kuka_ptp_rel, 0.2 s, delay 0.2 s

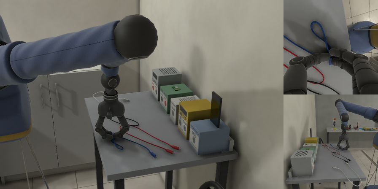R joints 116 44 -125 141 -66 0 26, 488 -218 11, -1 0 -100, -91 41 1, 0, tips 0 -13 160, 15 5 161, -15 12 160. Torso joints 574. Camera 181 -1455 778, 31 86 -41, 94 -34 0

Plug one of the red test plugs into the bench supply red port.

PTP_REL {A1 -0.05, A2 -0.04, A3 0.00, A4 -0.04, A5 0.02, A6 -0.02, A7 0.00}
SET_thumb({thumb_x 0.0, thumb_y 2.0, thumb_z -1.9})
SET_index({index_x 0.0, index_y -1.7, index_z -1.5})
SET_middle({middle_x 0.0, middle_y -1.9, middle_z -1.1})
